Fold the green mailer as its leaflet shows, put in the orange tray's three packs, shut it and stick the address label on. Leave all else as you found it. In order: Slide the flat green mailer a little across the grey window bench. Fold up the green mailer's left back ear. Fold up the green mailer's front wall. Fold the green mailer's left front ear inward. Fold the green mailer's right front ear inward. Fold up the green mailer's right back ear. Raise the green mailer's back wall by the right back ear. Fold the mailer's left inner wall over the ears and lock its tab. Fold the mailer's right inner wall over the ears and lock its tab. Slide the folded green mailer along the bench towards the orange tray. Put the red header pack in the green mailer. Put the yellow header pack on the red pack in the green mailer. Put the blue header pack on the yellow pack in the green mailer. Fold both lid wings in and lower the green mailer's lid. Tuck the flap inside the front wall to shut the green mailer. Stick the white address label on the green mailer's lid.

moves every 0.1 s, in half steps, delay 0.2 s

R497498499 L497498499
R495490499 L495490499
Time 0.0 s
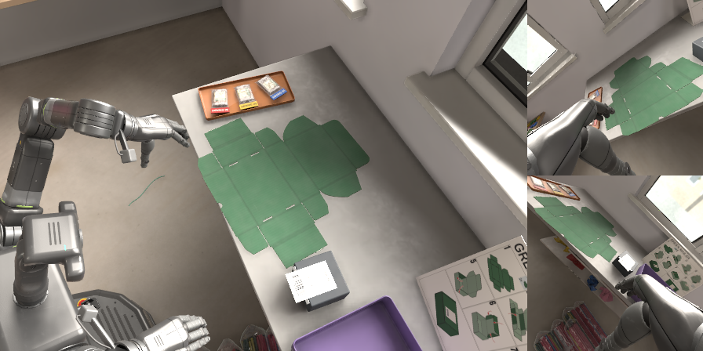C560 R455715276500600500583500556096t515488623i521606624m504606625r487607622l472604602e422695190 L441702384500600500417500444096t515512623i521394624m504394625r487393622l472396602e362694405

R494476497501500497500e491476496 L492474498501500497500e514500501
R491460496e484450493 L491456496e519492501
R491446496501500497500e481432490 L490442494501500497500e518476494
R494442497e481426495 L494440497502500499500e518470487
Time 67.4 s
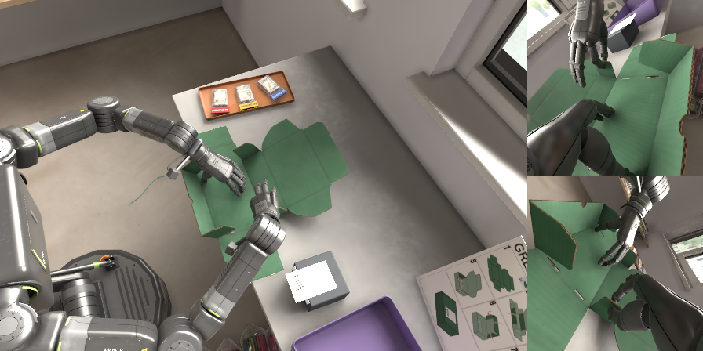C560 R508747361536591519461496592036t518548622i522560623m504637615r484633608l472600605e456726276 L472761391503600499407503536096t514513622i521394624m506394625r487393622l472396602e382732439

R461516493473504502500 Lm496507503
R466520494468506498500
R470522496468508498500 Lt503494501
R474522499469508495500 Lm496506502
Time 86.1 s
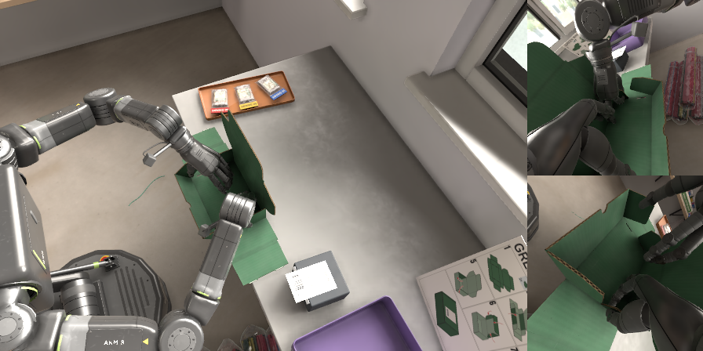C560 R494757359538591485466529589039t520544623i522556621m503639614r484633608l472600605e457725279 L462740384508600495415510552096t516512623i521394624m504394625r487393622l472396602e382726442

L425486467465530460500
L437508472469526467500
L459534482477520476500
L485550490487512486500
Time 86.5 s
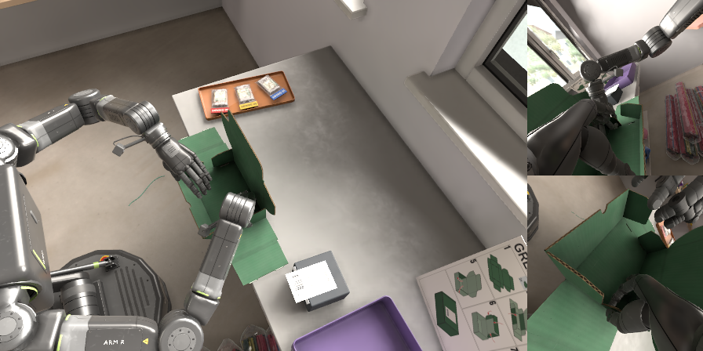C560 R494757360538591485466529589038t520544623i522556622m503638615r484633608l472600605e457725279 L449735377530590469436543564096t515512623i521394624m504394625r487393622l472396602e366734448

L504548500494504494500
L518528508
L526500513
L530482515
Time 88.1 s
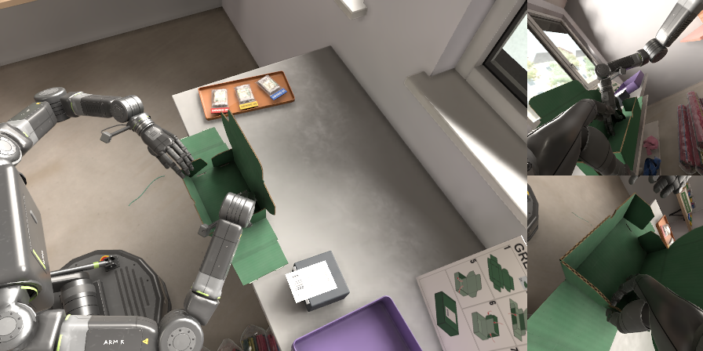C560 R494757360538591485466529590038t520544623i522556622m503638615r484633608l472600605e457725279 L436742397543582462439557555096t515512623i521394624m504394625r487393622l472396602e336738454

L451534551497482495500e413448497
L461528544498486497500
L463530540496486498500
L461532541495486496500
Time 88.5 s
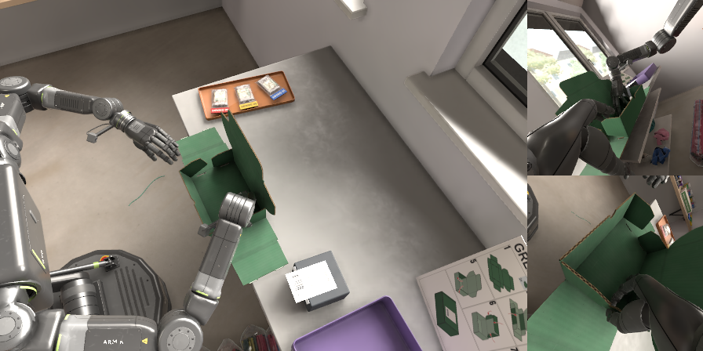C560 R494757360538591485466529590038t520544623i522556622m503638615r484633608l472600605e456725279 L424749410553578467435562544096t515513623i521394624m504394625r487393622l472396602e311727455

L459538545494484494500
L460544546495482491500
L468562540494478485500
L482578529493476481500
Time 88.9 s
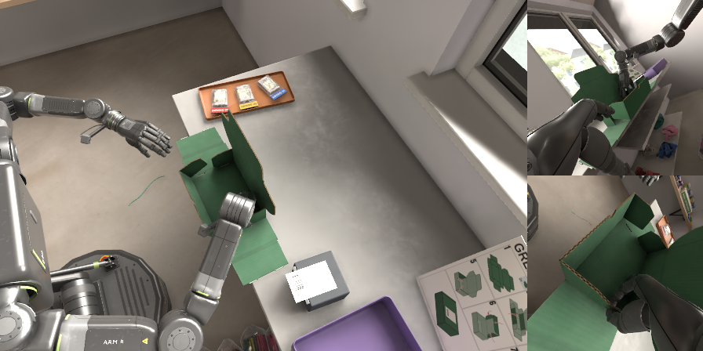C560 R494757360538591485466529590038t520544623i522556622m503638615r484633608l472600605e457725279 L416756419560575470434567534096t515513623i521394624m504394625r487393622l472396602e298731448

L497590515491476477500
L508588507490480476500e516616373
L512582500491482477500e530596381
L511568498495484480500e533570402
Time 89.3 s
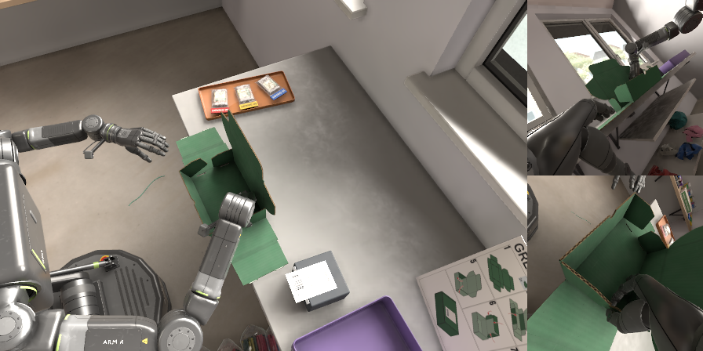C560 R494757360538591485466529590038t520544623i522556622m503638615r484633608l472600605e457725279 L413772425574563477440578519096t515513623i521394624m504394625r487393622l472396602e291755425

L509540499498490489500e522538443
Le508512482
hold
hold
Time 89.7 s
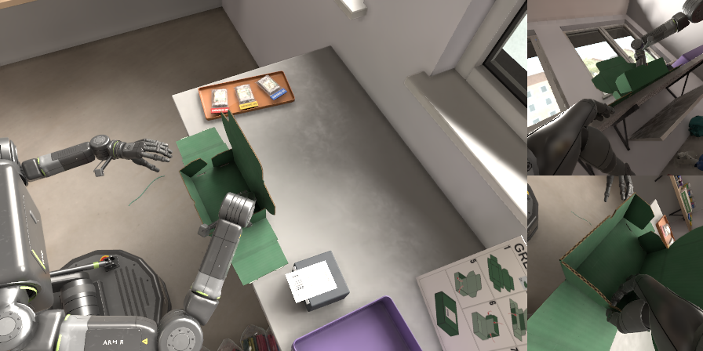C560 R494757360538591485466529590038t520544623i522556622m503638615r484633608l472600605e457725279 L416783425583553482449585511096t515513623i521394624m504394625r487393622l472396602e296770405

hold
hold
L503500498
L504502500
hold
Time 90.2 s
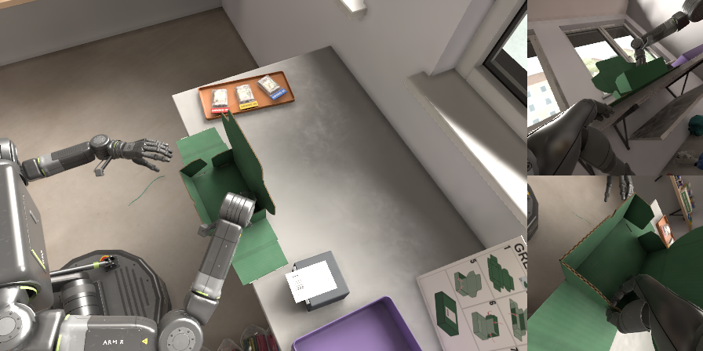C560 R494757360538591485466529590038t520544623i522556622m503638615r484633608l472600605e457725279 L415783425583553482448585512096t515513623i521394624m504394625r487393622l472396602e296770405

hold
L502500499
hold
L504500500
L521498504500496500500
L538496510500492500500
L548494511500492500500
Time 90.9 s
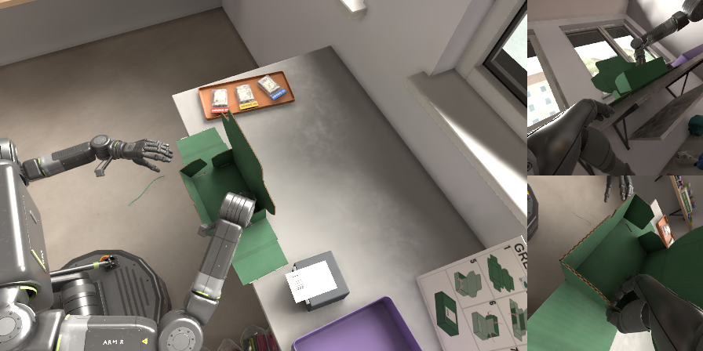C560 R494757360538591485466529590038t520544623i522556622m503638615r484633608l472600605e457725279 L416783425583553482448585512096t515513623i521394624m504394625r487393622l472396602e297770405

L547490510499492498500
L535474505499492494500e522506506
L524454498498494489500
L516442491499498491500
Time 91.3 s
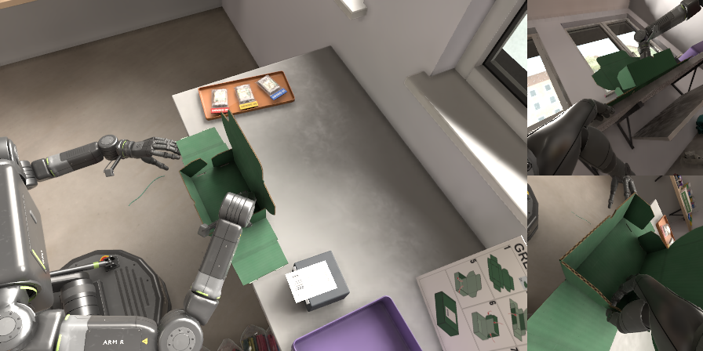C560 R494757360538591485466529590038t520544623i522556622m503638615r484633608l472600605e457725279 L425782427584552487448585509096t515513623i521394624m504394625r487393622l472396602e303773406

L514438487499504494500
L514440492499520498500m499498500
L516442500501538502500
L519450510502550503500e542456608
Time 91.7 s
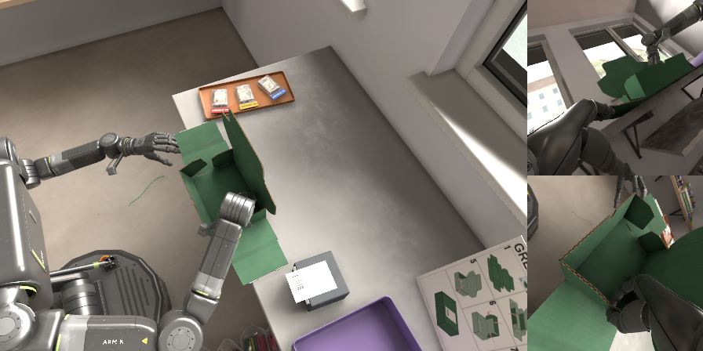C560 R494757360538591485466529590038t520544623i522556622m503638615r484633608l472600605e456725279 L428771426587547487453588507096t515513623i521394624m504396626r487393622l472396602e305772409

L522456515501554506500i500497499
L525460515502554508500
L526464513504548507500i501496498
L517476509503530505500i501495498
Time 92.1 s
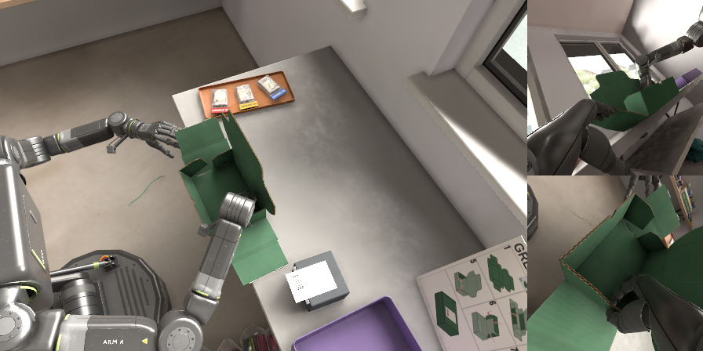C560 R494757360538591485466529590038t520544623i522556622m503638615r484633608l472600605e457725279 L432761426578549461456587522096t515513623i521397625m504393626r487393622l472396602e313764429

Rt502521490
hold
L501500497i500493498
hold
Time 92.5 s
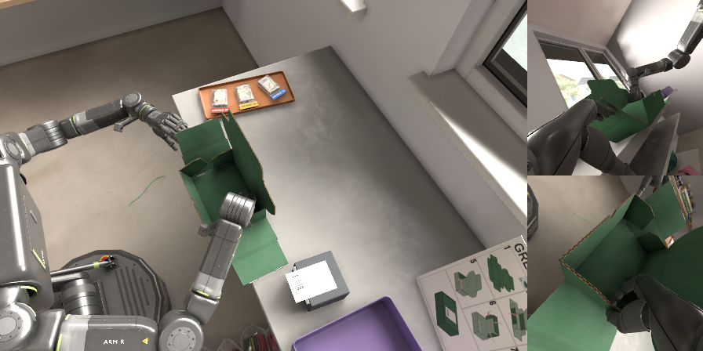C560 R494757360538591485466529590038t520544623i522556622m503637615r484633608l472600605e457725279 L435756428565553445459585534096t515513623i521397625m504393626r487393622l472396602e325759438

Li501493498
hold
hold
Li500499499
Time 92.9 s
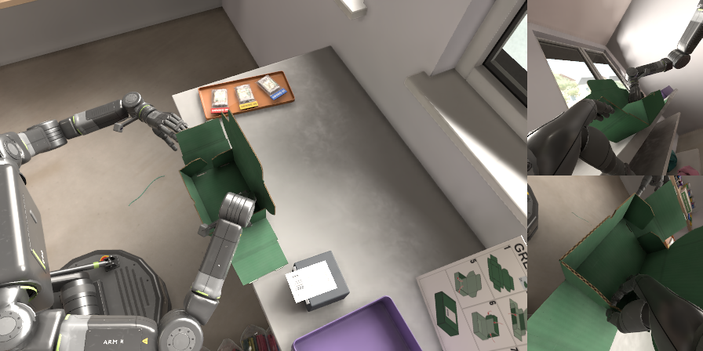C560 R494757360538591485466529590038t520544623i522556622m503637615r484633608l472600605e457725279 L435756427565553446459585534096t515513623i521393624m504393626r487393622l472396602e325759438

L503494498504502502500
L509472492514508515500
L516448488527512531500i500497499
L529438486534510538500
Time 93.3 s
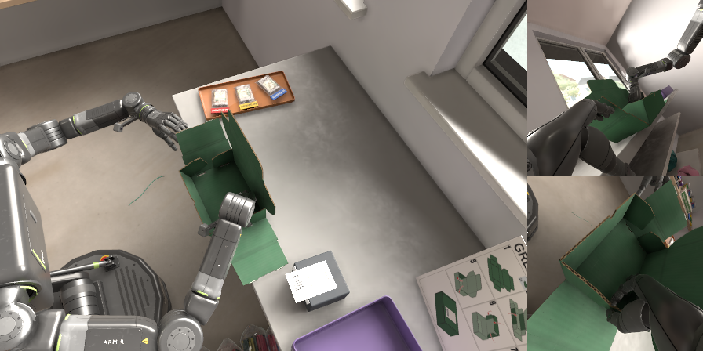C560 R494757360538591485466529590038t520544623i522556622m503637615r484633608l472600605e457725279 L435756427565553446459585534096t515513623i521393624m504393626r487393622l472396602e325758438

L537442483533504536500
L540452474528490532500
L537460464523474528500
L530472457515460521500
